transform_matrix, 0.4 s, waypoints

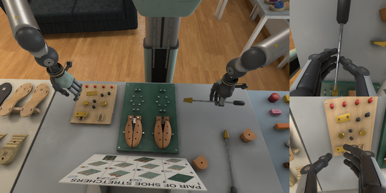R 375 -430 135, 0 0 -100, 4 100 0, 29, tips 0 -24 145, 23 22 147, 0 23 146, -23 22 146. L 341 277 68, 0 0 -100, 100 -1 0, 3, tips 0 12 145, 23 -8 147, 0 -8 146, -23 -8 146. Base. Camera 814 -42 775, -57 -5 -82, -5 100 -2
right matrix: -0.999 0.043 0.003 0.375 0.043 0.999 0.000 -0.430 -0.003 0.000 -1.000 0.135; gripper: 0.029; thumb: 0.000 -0.024 0.145; index: 0.023 0.022 0.147; middle: 0.000 0.023 0.146; ring: -0.023 0.022 0.146
left matrix: 0.009 1.000 -0.003 0.341 1.000 -0.009 -0.003 0.277 -0.003 -0.003 -1.000 0.068; gripper: 0.003; thumb: 0.000 0.012 0.145; index: 0.023 -0.008 0.147; middle: 0.000 -0.008 0.146; ring: -0.023 -0.008 0.146
base: 0.000 0.000 0.000

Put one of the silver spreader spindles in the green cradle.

right matrix: -0.999 0.043 0.003 0.375 0.043 0.999 0.001 -0.430 -0.003 0.001 -1.000 0.135; gripper: 0.030; thumb: 0.000 -0.025 0.144; ring: -0.023 0.023 0.146
left matrix: -0.463 0.886 -0.002 0.333 0.886 0.463 0.003 0.193 0.004 0.000 -1.000 0.094; gripper: 0.000; thumb: 0.000 0.002 0.140; index: 0.023 -0.002 0.145; middle: 0.000 -0.004 0.144; ring: -0.023 -0.004 0.144
